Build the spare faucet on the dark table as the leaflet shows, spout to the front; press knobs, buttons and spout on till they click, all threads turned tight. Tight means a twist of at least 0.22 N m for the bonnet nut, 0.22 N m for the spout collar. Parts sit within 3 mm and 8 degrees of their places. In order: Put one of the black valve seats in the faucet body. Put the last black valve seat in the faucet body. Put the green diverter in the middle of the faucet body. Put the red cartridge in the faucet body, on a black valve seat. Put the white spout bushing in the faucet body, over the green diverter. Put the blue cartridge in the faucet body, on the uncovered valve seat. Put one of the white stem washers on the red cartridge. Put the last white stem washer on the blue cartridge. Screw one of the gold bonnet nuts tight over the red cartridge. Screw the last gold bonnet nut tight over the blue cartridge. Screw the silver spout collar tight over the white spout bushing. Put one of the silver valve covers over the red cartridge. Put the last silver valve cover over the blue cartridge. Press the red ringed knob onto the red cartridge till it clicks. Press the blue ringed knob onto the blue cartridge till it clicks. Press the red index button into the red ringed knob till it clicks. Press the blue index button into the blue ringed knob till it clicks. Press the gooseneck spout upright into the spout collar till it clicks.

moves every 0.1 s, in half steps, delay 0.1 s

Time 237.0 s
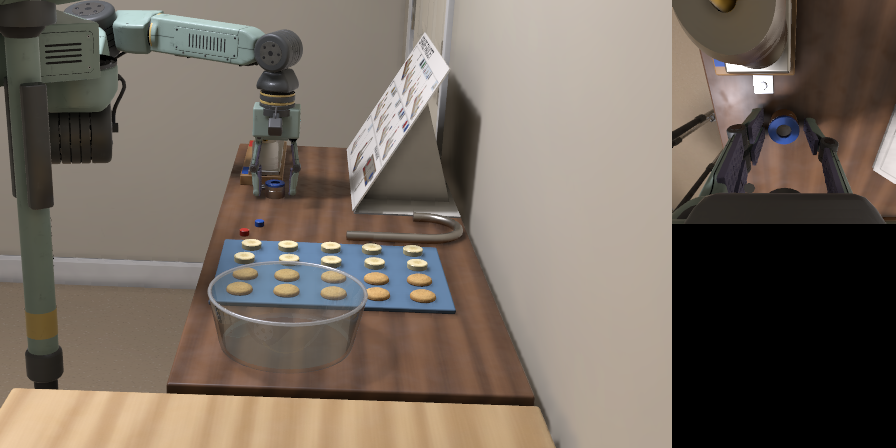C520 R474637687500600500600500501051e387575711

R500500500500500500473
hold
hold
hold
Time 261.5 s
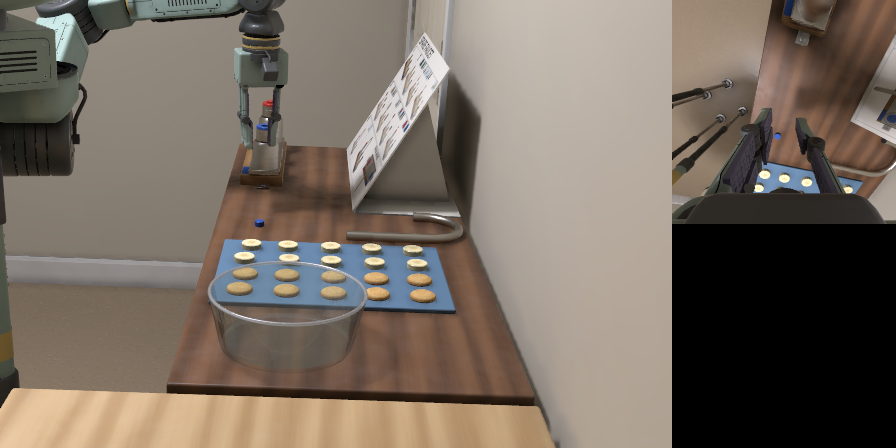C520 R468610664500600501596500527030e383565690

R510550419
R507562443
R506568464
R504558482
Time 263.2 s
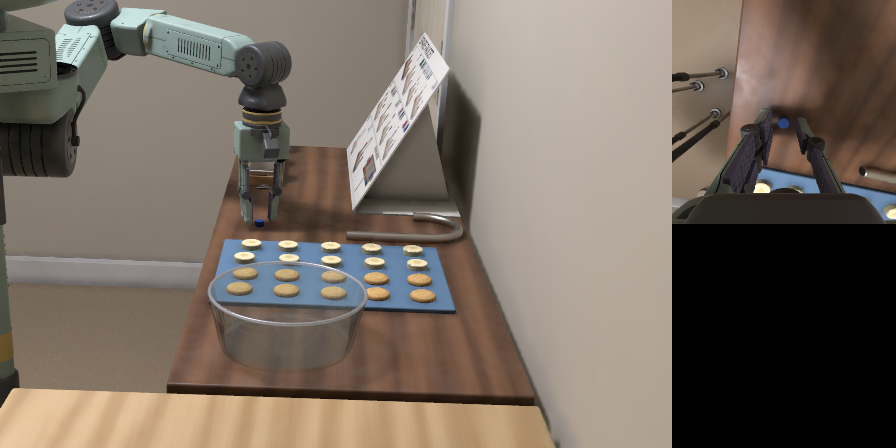C520 R470636645500600500596500527030e393571692

hold
hold
R500500500500500500481
hold
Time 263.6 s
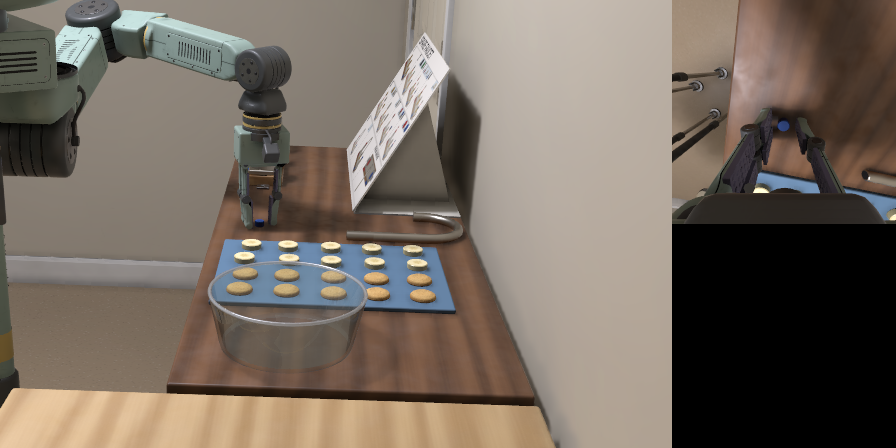C520 R470637645500600500596500527030e393571692

hold
hold
hold
hold
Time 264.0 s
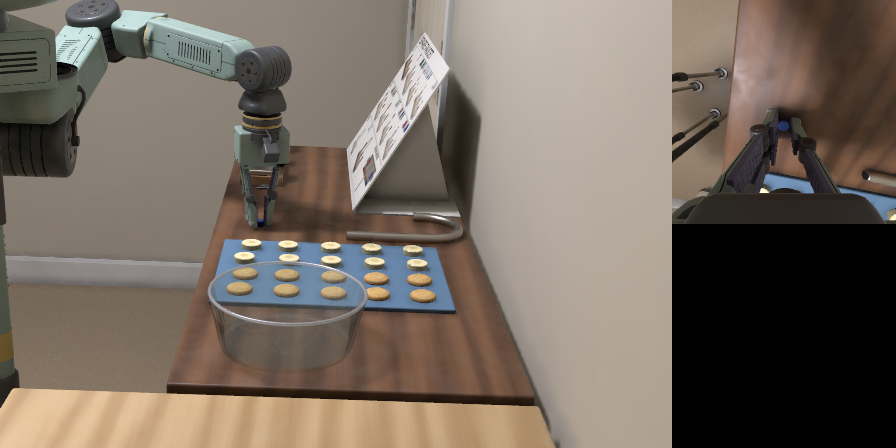C520 R470637645500600500596500527014e393571692

hold
hold
R499480502
R501456504
R499430515
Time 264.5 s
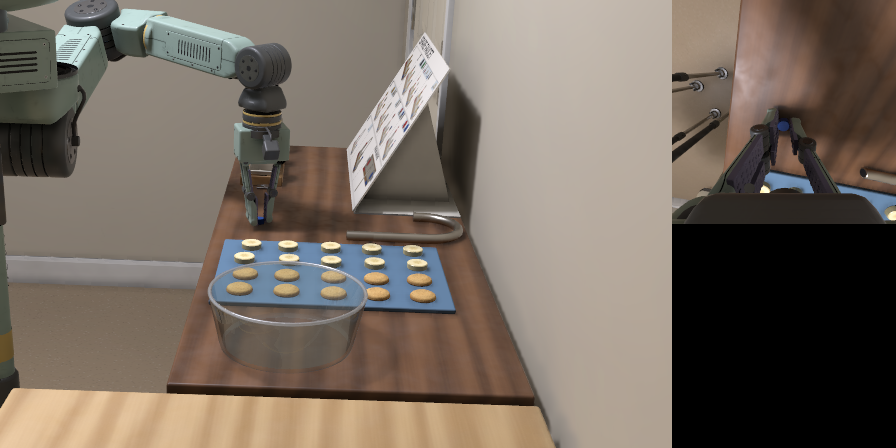C520 R470635645500600500596500527014e393571692

R499420527
R497424545
R496432564
R495448585
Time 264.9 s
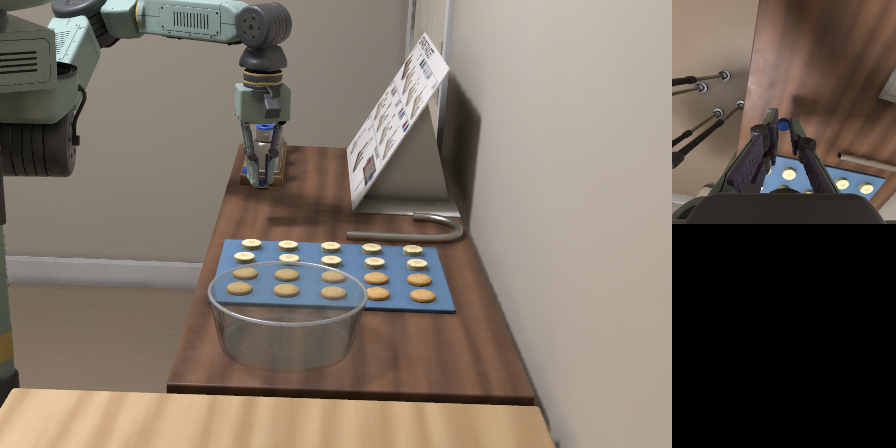C520 R470619652500600500596500527014e389566691

R494458602
R493468616
R493472629
R493476635
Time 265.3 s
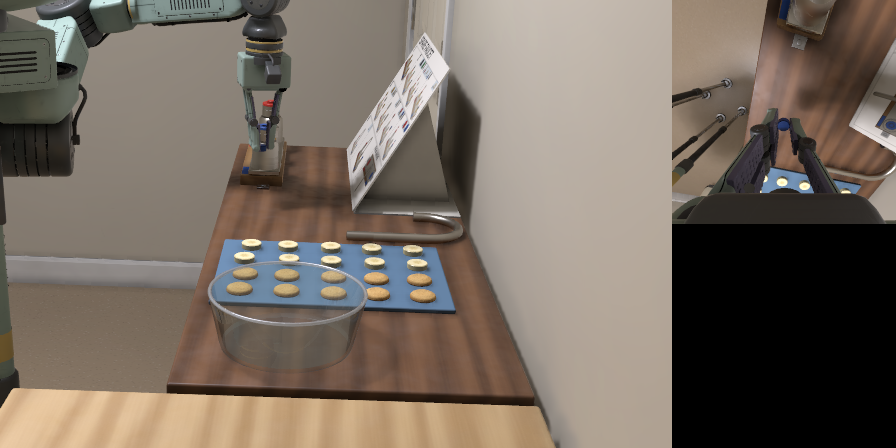C520 R469611674500600499596500527014e382567691

R492476637
R492478631
R492482624
R494492606
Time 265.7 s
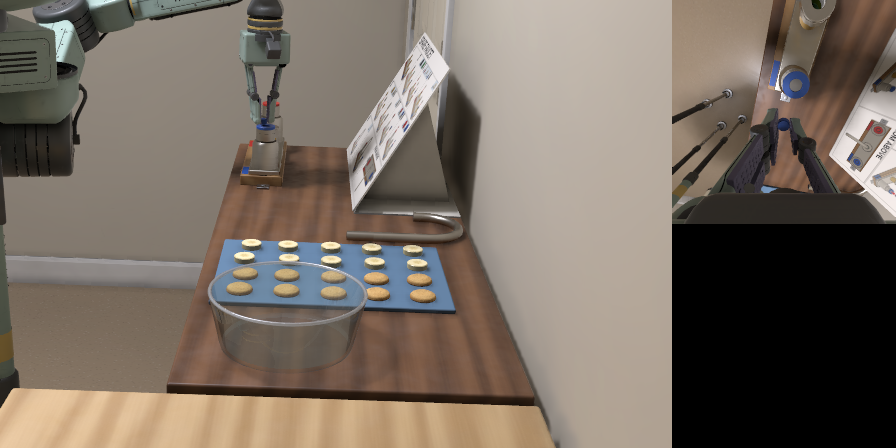C520 R467606701500600499596500527014e380569691

R497500580
R498512548
R501518522
R501516504
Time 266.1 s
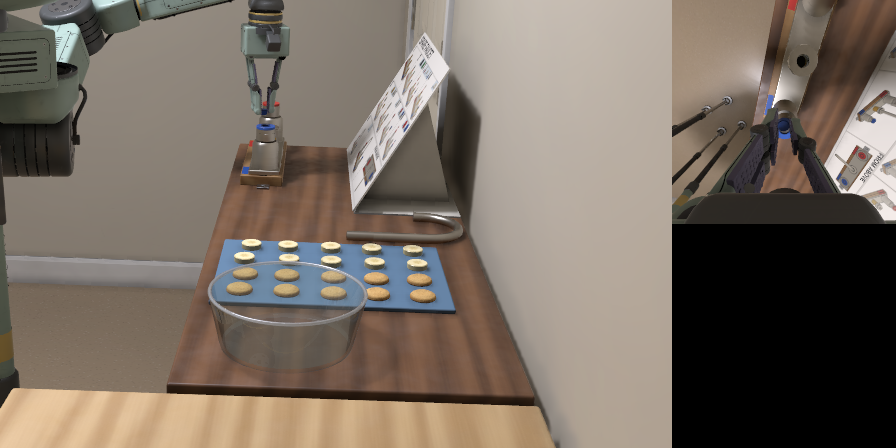C520 R466606716500600500596500527014e383570692

R502506501
hold
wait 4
R501500490
R505502479
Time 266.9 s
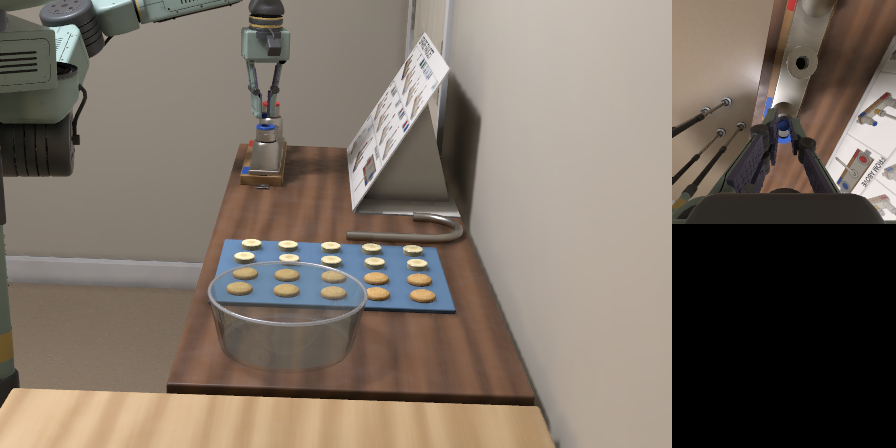C520 R466608716500600500596500527014e383571692

R507502473
R507502473
R504502482
R503504492
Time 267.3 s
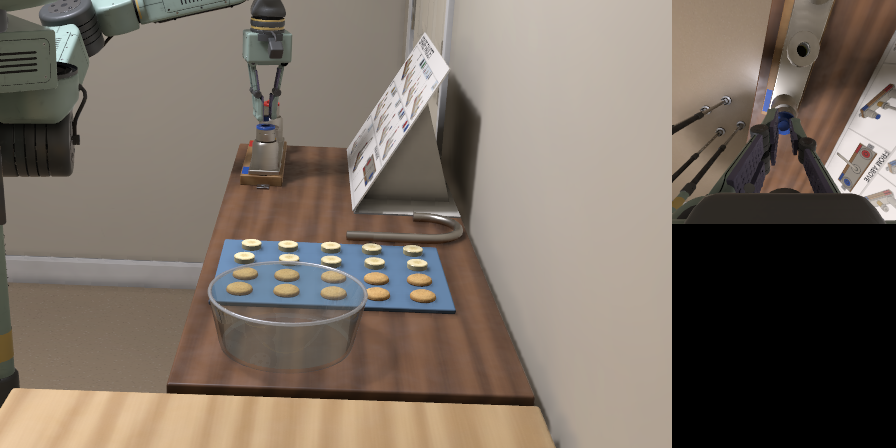C520 R468608711500600501596500527014e382571692

R500506500
R500510500
R500512500
R500512500
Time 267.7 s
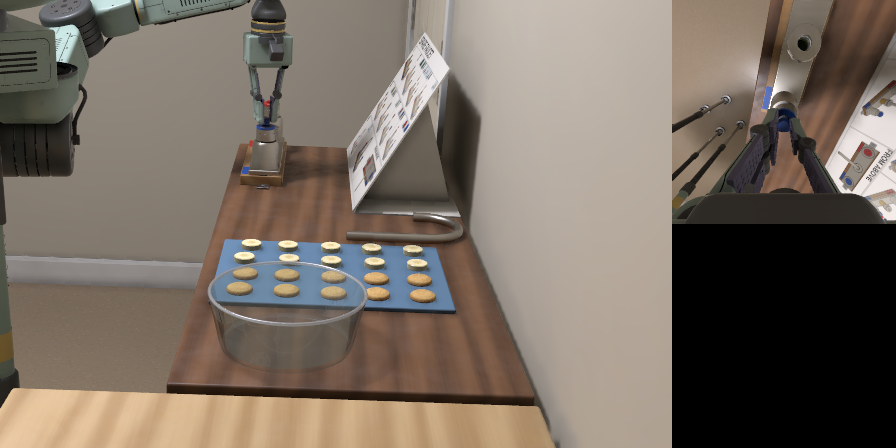C520 R468609710500600500596500527014e382571692

hold
R500504500
hold
hold
R500500500500500500510
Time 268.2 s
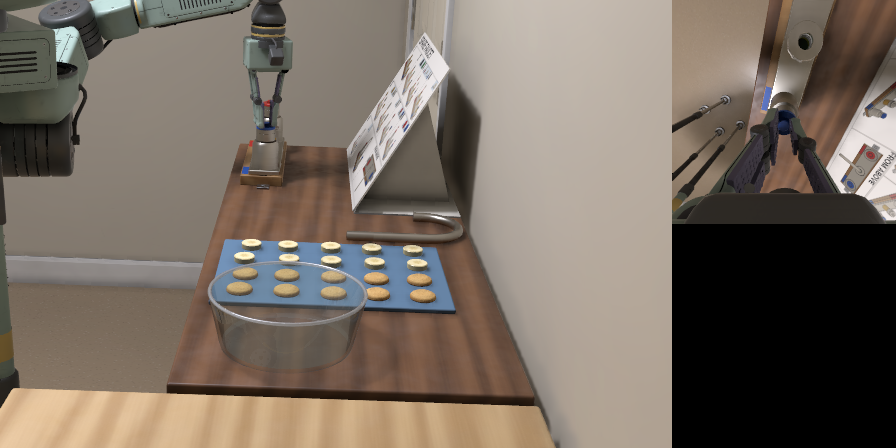C520 R468611710500600500596500527014e382572692

hold
hold
hold
R500500500
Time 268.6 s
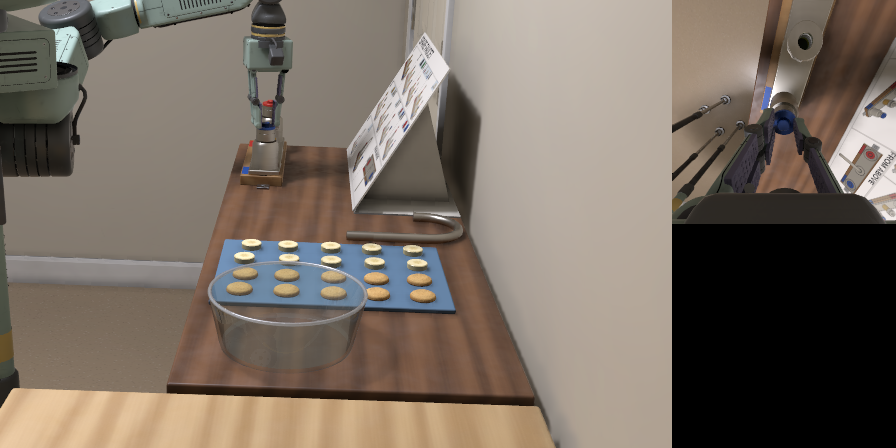C520 R468611710500600500596500527024e382572692

R500492500
R499484502500500500476
R500486500
R500494500
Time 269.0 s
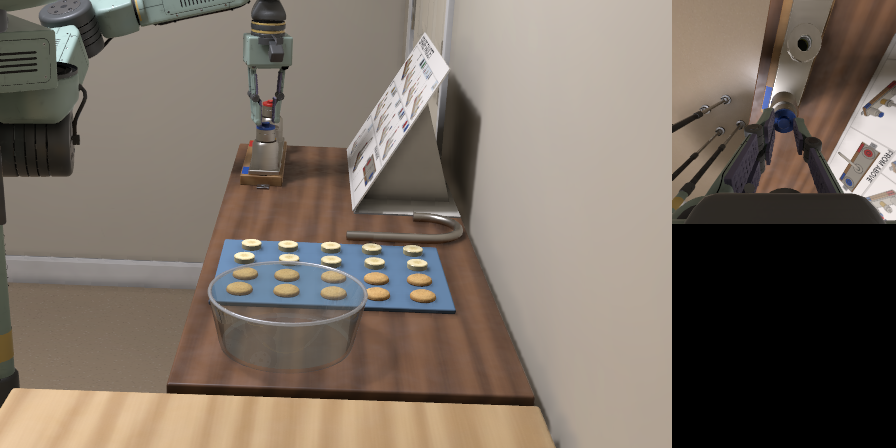C520 R468609711500600500596500527022e382571692

hold
hold
hold
hold
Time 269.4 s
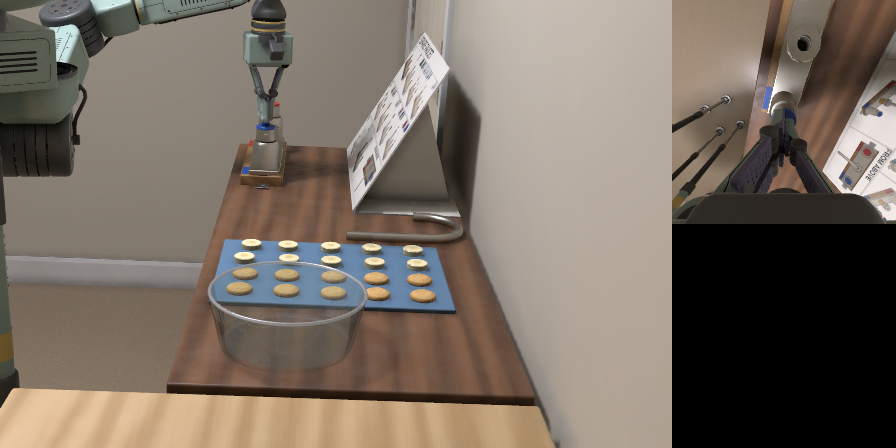C520 R468608710500600500596500527000e382571692

R500504500
R500508500
R500510500
R500510500
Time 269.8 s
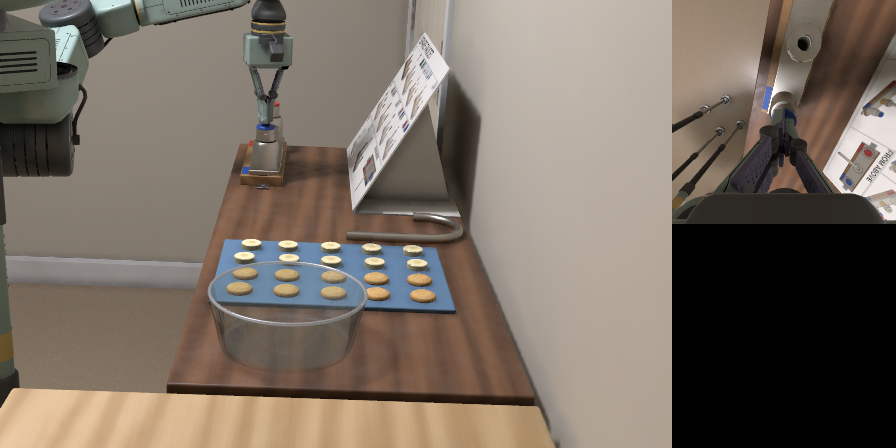C520 R468609710500600500596500527000e382571692

hold
hold
R500512500
R500520500
R500526500
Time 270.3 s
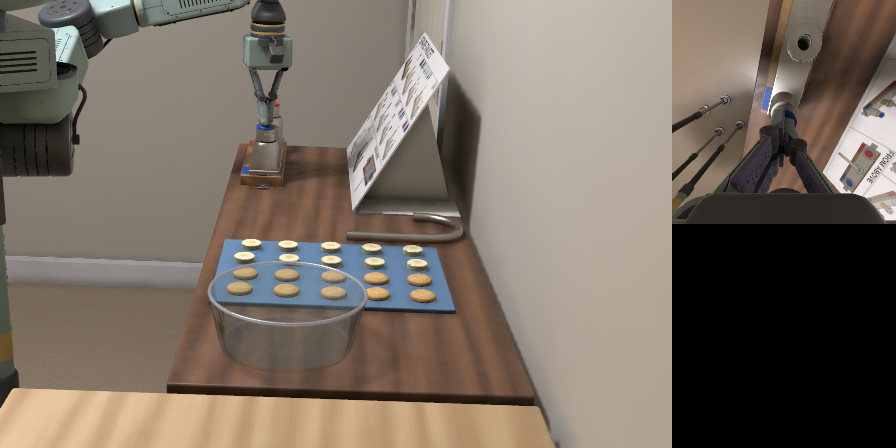C520 R468610710500600501596499527000e382572692

R500532500
R499534502
R500534500
hold
hold
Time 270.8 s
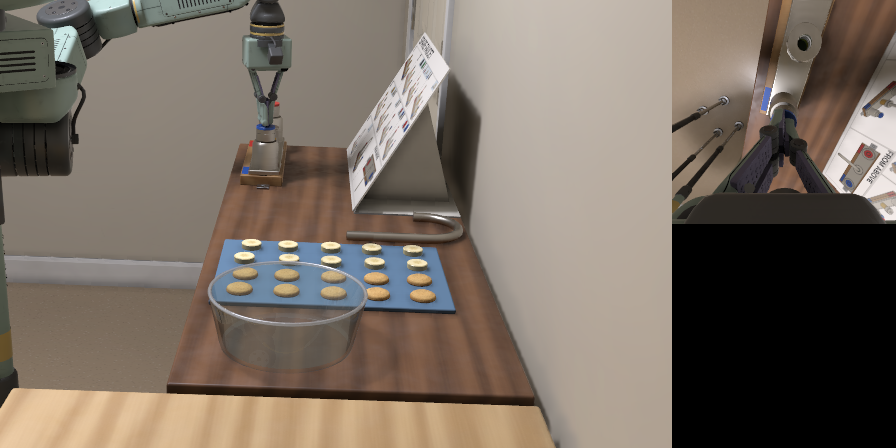C520 R468610710501600501596498527000e382572692

hold
R500516500
R501498498
R505484491497498501500
R510472478500494500534
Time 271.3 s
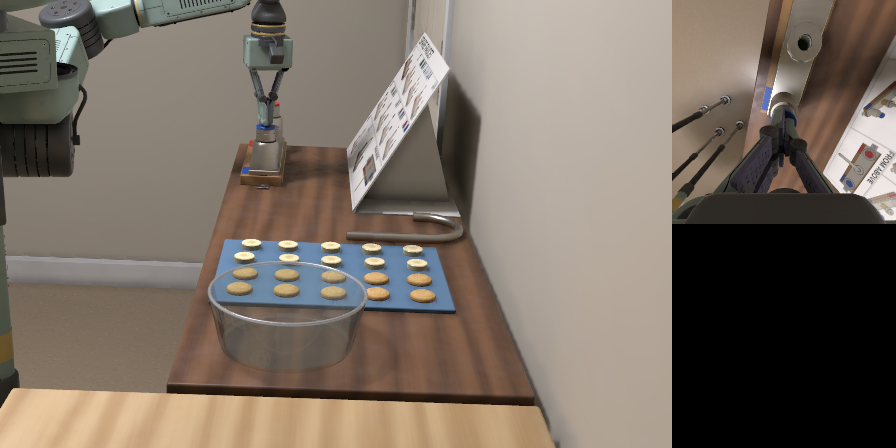C520 R468610710500600500596500527000e382572692

R523474453500488500500
R537480424500478500500
R552490400500468500500
R559494385500460500500e547464487
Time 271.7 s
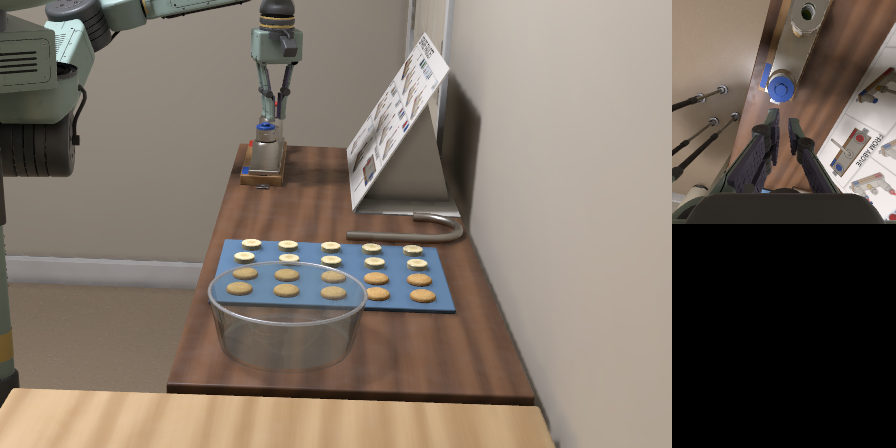C520 R474605699500600500592500538016e386568691

R566498379498454499500e559460483
R569500382498450499500
R578500387498448499500e586488484
R585498392500448500500e600498480
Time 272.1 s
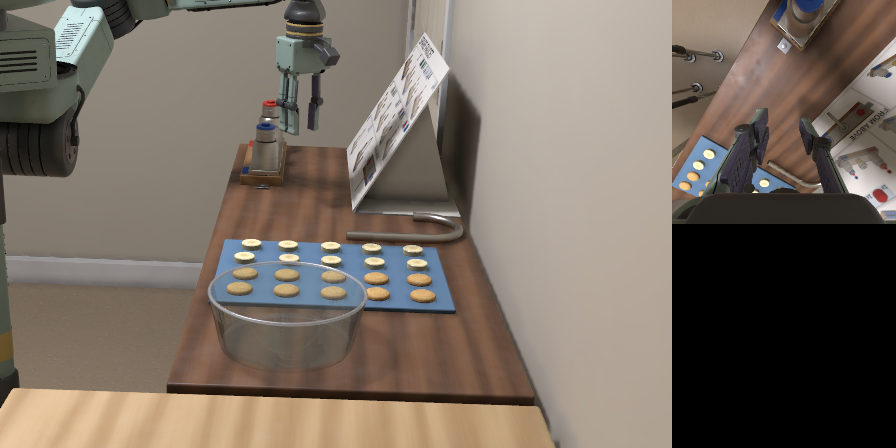C520 R485604678500600500578500563040e397560688

R593500399500448500500e605494471
R600498404499448497500e614506466
R605500414499450497500e615512458
R611502420498448499500
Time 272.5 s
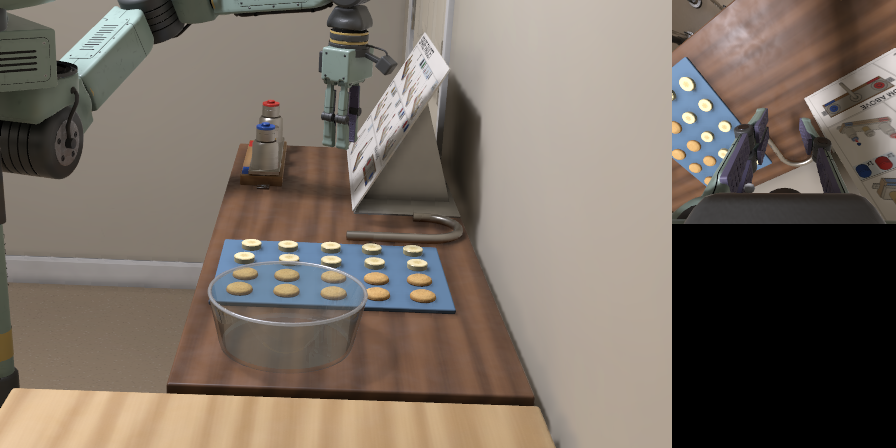C520 R506604654500600500546500589040e419560682

R612508429500448500500
R603516437501450498500
R586530450501456496500
R572544458501462498500
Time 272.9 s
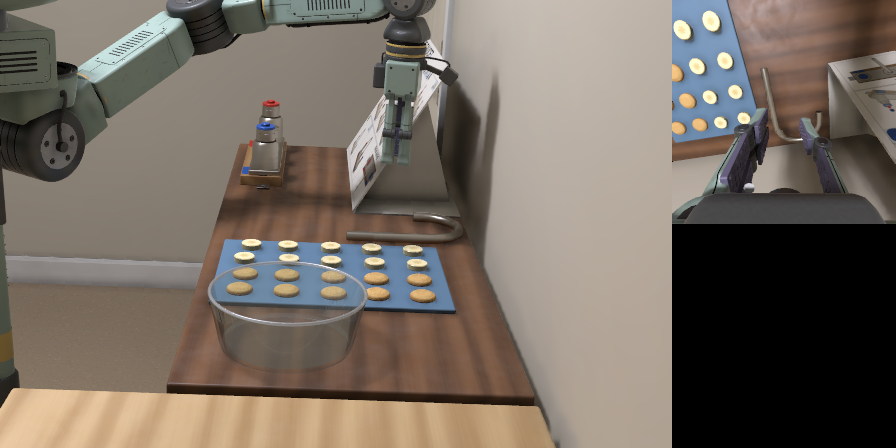C520 R528606639499600500512500599040e442561669

R552558472501474498500
R536568481501484498500
R517560495501492498500
R506546500
